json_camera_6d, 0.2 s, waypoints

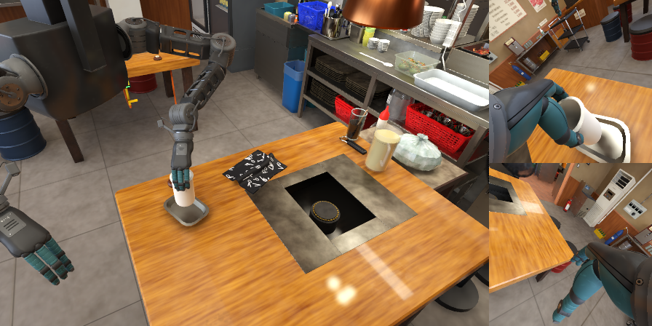R -421 202 637, -2 76 65, 89 31 -34, 96, tips 15 -12 123, 21 106 124, 4 106 125, -13 107 122. L -217 56 1024, -1 76 65, -1 -65 76, 64, tips 15 -8 124, 21 -87 125, 4 -87 125, -12 -81 122. Base. Camera 889, 2 -76 -65
{"right": {"position": [-0.421, 0.202, 0.637], "rotation": [0.465, -0.570, 0.677, 0.885, 0.314, -0.343], "gripper": 0.096, "thumb": [0.015, -0.012, 0.123], "index": [0.021, 0.106, 0.124], "middle": [0.004, 0.106, 0.125], "ring": [-0.013, 0.107, 0.122]}, "left": {"position": [-0.217, 0.056, 1.024], "rotation": [-1.000, -0.006, -0.015, -0.008, -0.648, 0.762], "gripper": 0.064, "thumb": [0.015, -0.008, 0.124], "index": [0.021, -0.087, 0.125], "middle": [0.004, -0.087, 0.125], "ring": [-0.012, -0.081, 0.122]}, "base": [0.000, 0.000, 0.000]}

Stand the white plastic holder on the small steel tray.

{"right": {"position": [-0.421, 0.202, 0.637], "rotation": [0.465, -0.571, 0.677, 0.885, 0.314, -0.343], "gripper": 0.096, "thumb": [0.015, -0.012, 0.123], "index": [0.021, 0.106, 0.124], "middle": [0.004, 0.106, 0.125], "ring": [-0.013, 0.107, 0.122]}, "left": {"position": [-0.220, 0.063, 1.033], "rotation": [-1.000, -0.006, -0.016, -0.008, -0.648, 0.761], "gripper": 0.049, "thumb": [0.016, -0.025, 0.123], "index": [0.020, -0.075, 0.125], "middle": [0.004, -0.081, 0.125], "ring": [-0.012, -0.081, 0.122]}, "base": [0.000, 0.000, 0.000]}
